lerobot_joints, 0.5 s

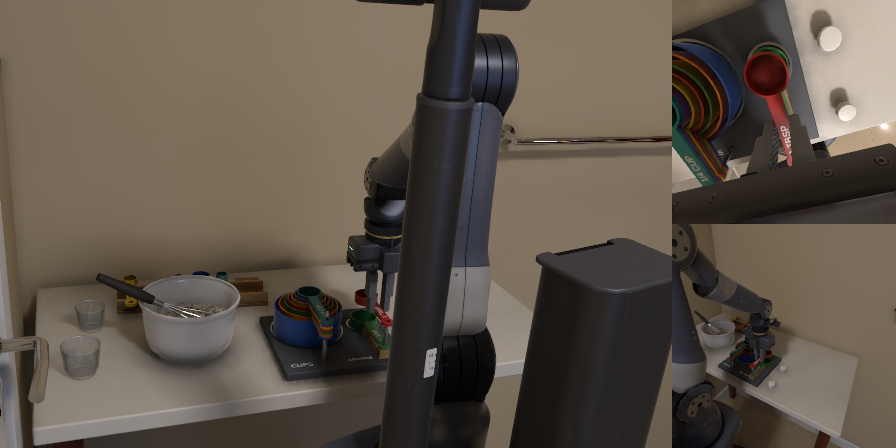R joints 18 10 113 0 57 -5, 342 -94 929, -1 0 -100, -24 -97 0, 15. Torso joints 445. Base. Camera -577 593 1491, 79 -51 -35, -52 -85 7
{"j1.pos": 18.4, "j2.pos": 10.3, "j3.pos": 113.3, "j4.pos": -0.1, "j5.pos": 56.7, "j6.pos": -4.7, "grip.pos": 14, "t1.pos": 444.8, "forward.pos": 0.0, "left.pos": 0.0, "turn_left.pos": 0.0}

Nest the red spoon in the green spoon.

{"j1.pos": 18.3, "j2.pos": 11.5, "j3.pos": 113.6, "j4.pos": -0.1, "j5.pos": 55.3, "j6.pos": -5.0, "grip.pos": 8, "t1.pos": 444.9, "forward.pos": 0.0, "left.pos": -0.1, "turn_left.pos": 0.0}
